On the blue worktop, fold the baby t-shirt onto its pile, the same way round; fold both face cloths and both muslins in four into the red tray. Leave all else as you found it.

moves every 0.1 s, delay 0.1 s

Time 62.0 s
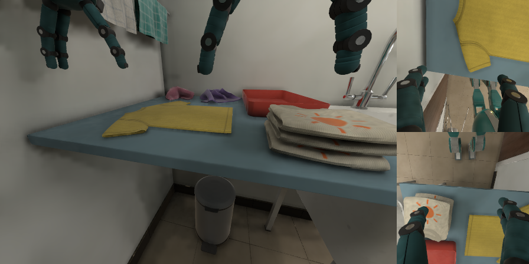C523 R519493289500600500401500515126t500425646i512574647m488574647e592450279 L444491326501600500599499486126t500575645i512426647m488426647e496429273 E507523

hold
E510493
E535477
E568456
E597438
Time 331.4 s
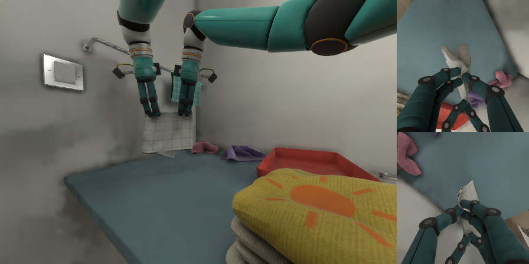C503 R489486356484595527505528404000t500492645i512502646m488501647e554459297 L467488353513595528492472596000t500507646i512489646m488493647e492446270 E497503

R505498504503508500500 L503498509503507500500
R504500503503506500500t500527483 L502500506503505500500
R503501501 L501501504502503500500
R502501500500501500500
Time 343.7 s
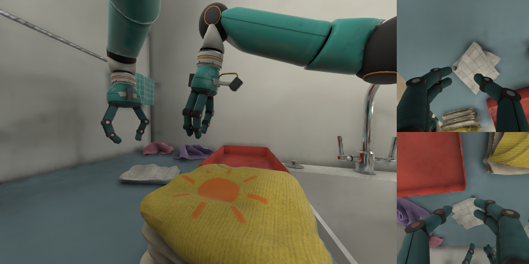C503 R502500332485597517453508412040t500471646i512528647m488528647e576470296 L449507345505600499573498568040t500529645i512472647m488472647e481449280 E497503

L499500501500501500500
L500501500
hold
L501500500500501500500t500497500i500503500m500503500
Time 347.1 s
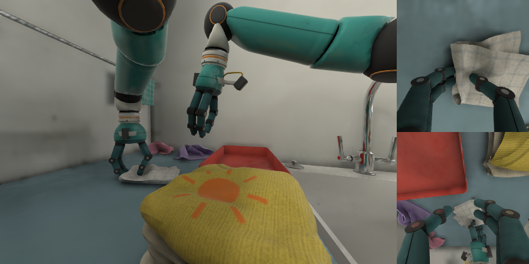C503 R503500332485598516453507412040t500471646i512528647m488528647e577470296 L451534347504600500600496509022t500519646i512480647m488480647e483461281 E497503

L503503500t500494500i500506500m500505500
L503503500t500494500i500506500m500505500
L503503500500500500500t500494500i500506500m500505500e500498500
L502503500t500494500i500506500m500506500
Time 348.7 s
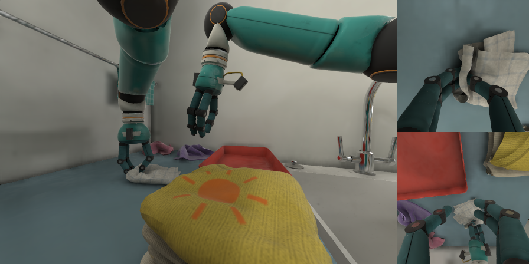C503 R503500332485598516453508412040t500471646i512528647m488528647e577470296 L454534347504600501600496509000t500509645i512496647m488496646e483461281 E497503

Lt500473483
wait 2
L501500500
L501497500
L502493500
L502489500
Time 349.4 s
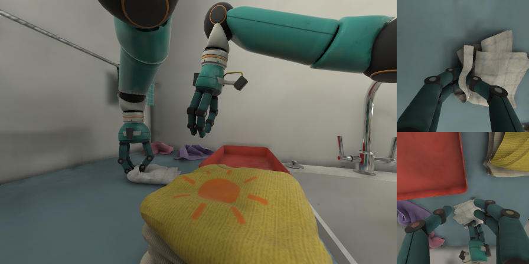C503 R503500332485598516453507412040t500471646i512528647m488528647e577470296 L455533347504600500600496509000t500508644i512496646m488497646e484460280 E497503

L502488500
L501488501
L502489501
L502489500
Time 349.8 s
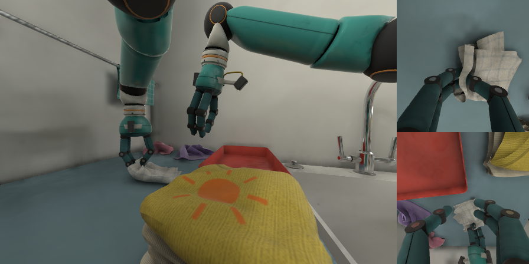C503 R503500332485598516453508412040t500471646i512528647m488528647e577470296 L455528347504600500600496509000t500508644i512496646m488497646e484458280 E497503

L502491500
L501494500
L500497500
hold
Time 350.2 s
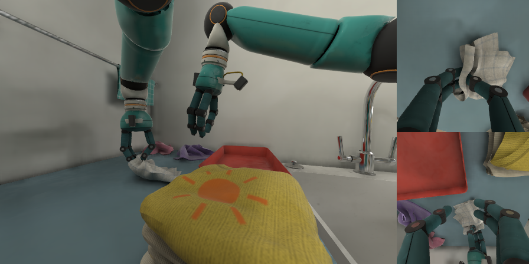C503 R503500332485598516453508412040t500471646i512528647m488528647e577470296 L456525347504600500600496509000t500508644i512496646m488497646e484457279 E497503

hold
hold
L503495500
L506490501501499500500
L509483501e503490496
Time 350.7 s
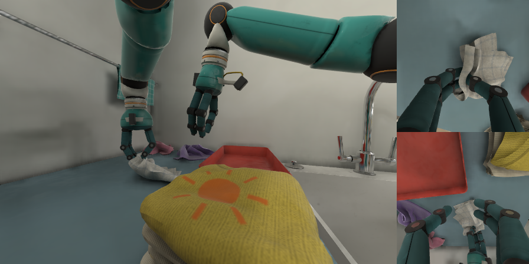C503 R503500332485598516453508412040t500471646i512528647m488528647e577470296 L457523347504600501599496509000t500508644i512496646m488497646e485457279 E497503

L511479501501498500500e502488497
L511476502e502487495
L510478502501499499500e501490497
L510477504501498499500
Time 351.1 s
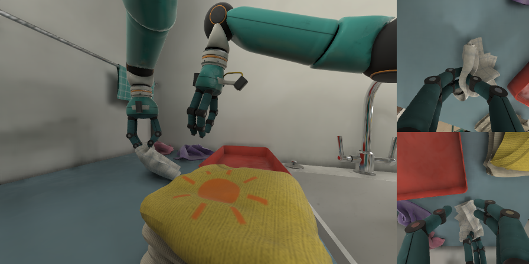C503 R503500332485598516453507412040t500471646i512528647m488528647e577470296 L461514348504600502599496511000t500508644i512496646m488497646e486452277 E497503

L510476504501497499500
L509476504502492499500
L508476504502487499500
L508476505502486499500
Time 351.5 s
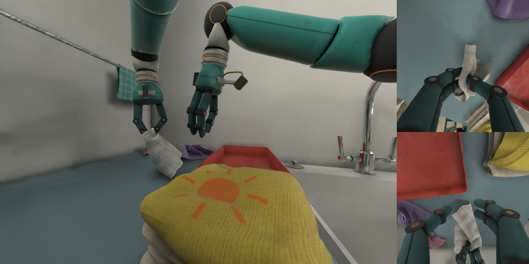C503 R503500332485598516453508412040t500471646i512528647m488528647e577470296 L465504349505600505598494520000t500508644i512496646m488497646e486448276 E497503

L507476505502485499500
L507477505502485499500e497489498
L507477506503486499500
L505480505502488499500
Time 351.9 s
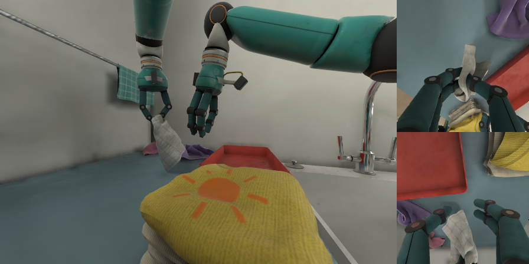C503 R503500332485598516453507412040t500471646i512528647m488528647e577470296 L468493352505599509591492541000t500508644i512496646m488497646e485444275 E497503

L503487504501491499500
L501493503
L501498501
hold
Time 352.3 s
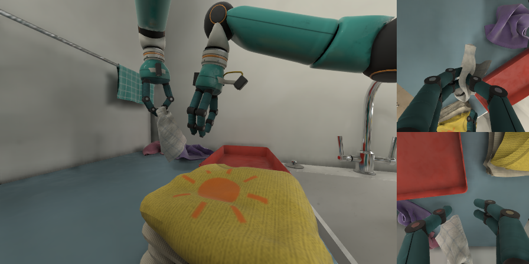C503 R503500332485598516453508412040t500471646i512528647m488528647e577470296 L470488353504599511586491550000t500508644i512496646m488497646e484442275 E497503

hold
hold
hold
hold
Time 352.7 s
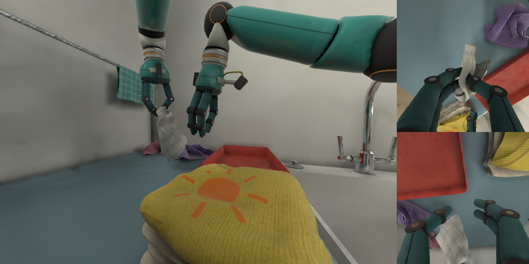C503 R503500332485598516453508412040t500471646i512528647m488528647e577470296 L470488353505599511586490550000t500508644i512496646m488497646e484442275 E497503

hold
hold
L497496500503501501500
L494492500506503502500
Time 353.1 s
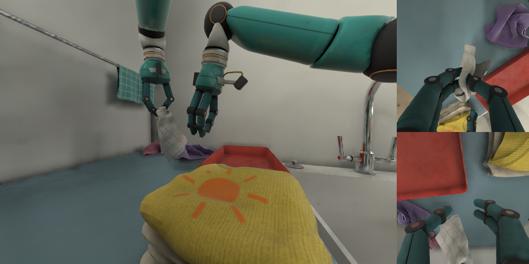C503 R503500332485598516453508412040t500471646i512528647m488528647e577470296 L470488353504599512586490550000t500508644i512496646m488497646e484442275 E497503

L490486499510505502500
L487484499512506502500
L487482499513506503500
L488483499513506504500
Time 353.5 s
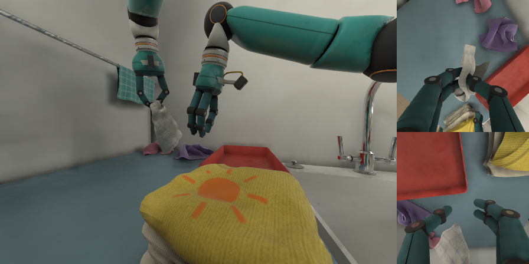C503 R503500332485598516453508412040t500471646i512528647m488528647e577470296 L464481354503596529591485540000t500508644i512496646m488497646e490439269 E497503

L488484499513507504500e512493485
L488484500514507504500e510492486
L489484500514506503500e509493487
L491485500513506503500
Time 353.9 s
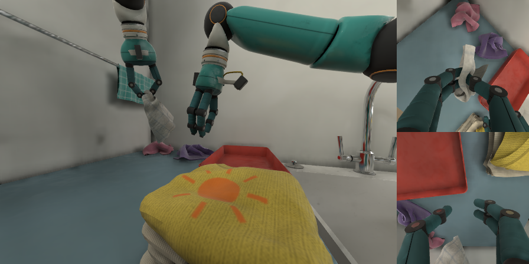C503 R503500332485598516453507412040t500471646i512528647m488528647e577470296 L460475354502589546594483529000t500508644i512497646m488497646e494437264 E497503

L492485501513505503500
L492486501514505503500
L493486501514504503500
L493486501515504503500
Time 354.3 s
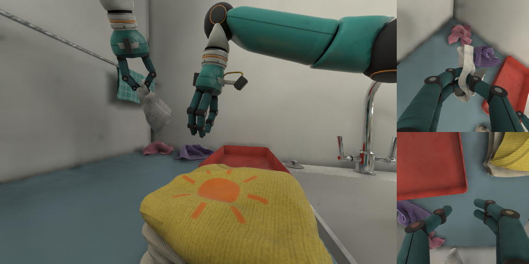C503 R503500332485598516453507412040t500471646i512528647m488528647e577470296 L456468355503578563597482518000t500508644i512497646m488497646e497436259 E497503

L493486501515504503500
L493487501514504503500e505499493
L494488502514504503500e503497494
L494488502514504503500e503500496
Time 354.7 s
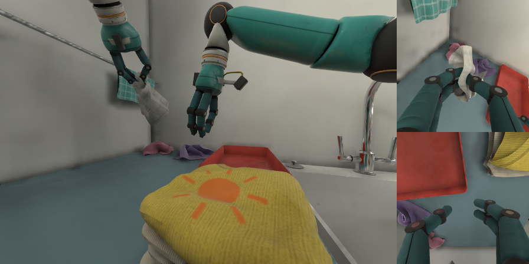C503 R503500332485598516453508412040t500471646i512528647m488528647e577470296 L453462356504562578598483508000t500508644i512497646m488497646e500436256 E497503

L495488502514504503500
L496489502514504503500
L497491502512504503500
L497493502508503502500
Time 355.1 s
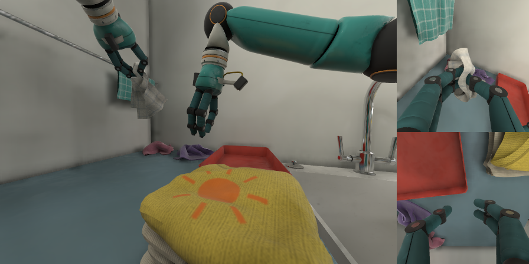C503 R503500332485598516453507412040t500471646i512528647m488528647e577470296 L451456357508543590599487498000t500508644i512497646m488497646e502437255 E497503

L498496501504501501500
hold
hold
hold
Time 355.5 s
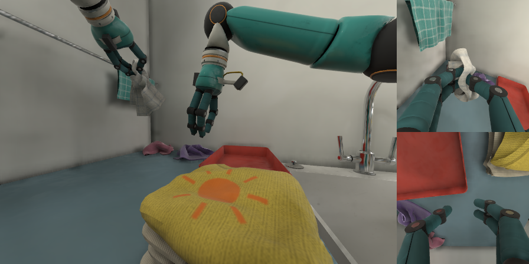C503 R503500332485598516453508412040t500471646i512528647m488528647e577470296 L450455357508540591599488496000t500508644i512497646m488497646e502438255 E497503

hold
hold
hold
hold
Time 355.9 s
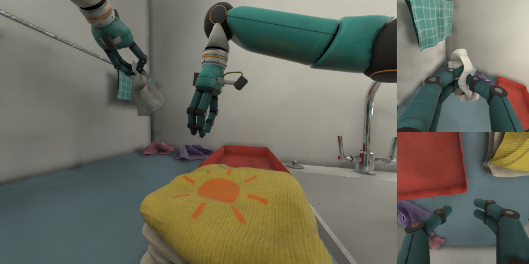C503 R503500332485598516453508412040t500471646i512528647m488528647e577470296 L450455357508540591599488496000t500508644i512497646m488497646e502438255 E497503

hold
hold
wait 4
R501499499 L503502499497501499500
R502498499 L507504498493501498500
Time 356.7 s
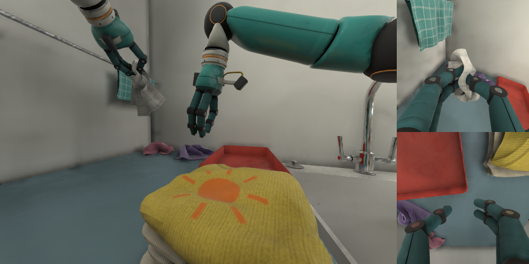C503 R503500332485598516453508412040t500471646i512528647m488528647e577470296 L451455357508541591599488496000t500508644i512497646m488497646e502438255 E497503

R504497498 L510507497489501497500
R505497497 L512510496486502496500
R506497497 L514512496484503496500
R506497497 L514513497484503496500e492490503
